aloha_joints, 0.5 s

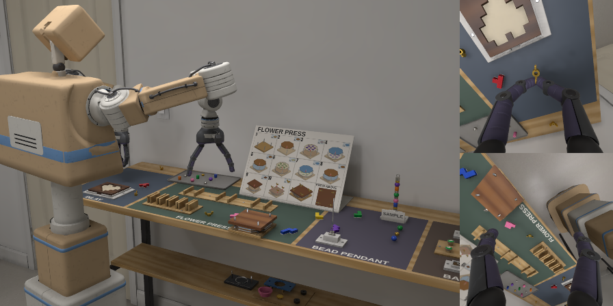R joints 122 58 -115 123 -83 15 5, 319 -360 212, 0 0 -100, -84 54 0, 126, tips 0 -75 146, 0 74 147. L joints 94 26 -113 72 -71 10 37, 463 280 89, 0 0 -100, 17 99 0, 0, tips 0 7 146, 0 -7 146. Torso joints 597. Base. Camera -867 -1412 692, 75 61 -26, 63 -78 -1
[1.637, 0.449, -1.965, 1.253, -1.235, 0.166, 0.649, 0.00, 0.000, 0.007, 0.146, 0.000, -0.007, 0.146, 2.122, 1.010, -1.999, 2.149, -1.449, 0.258, 0.090, 1.00, 0.000, -0.075, 0.146, 0.000, 0.074, 0.147, 0.597, 0.000, 0.000, 0.000]

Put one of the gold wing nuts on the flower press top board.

[1.636, 0.447, -1.965, 1.251, -1.235, 0.167, 0.649, 0.00, 0.000, -0.006, 0.140, 0.000, 0.012, 0.137, 2.122, 1.010, -1.999, 2.147, -1.449, 0.258, 0.088, 1.00, 0.000, -0.075, 0.146, 0.000, 0.073, 0.147, 0.597, 0.007, -0.059, -0.017]
